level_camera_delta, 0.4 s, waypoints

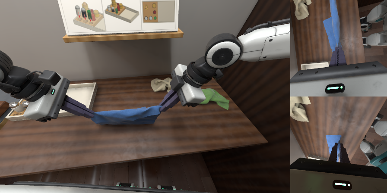R 74 347 250, -36 93 8, 12 14 -98, 10. L -214 348 216, 34 93 16, 12 13 -98, 2. Base. Head 3 49. Camera 1304, 0 75 66, 100 0 0

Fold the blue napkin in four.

R505528466492500497491 L505526466491500500499 B500500500 E500499
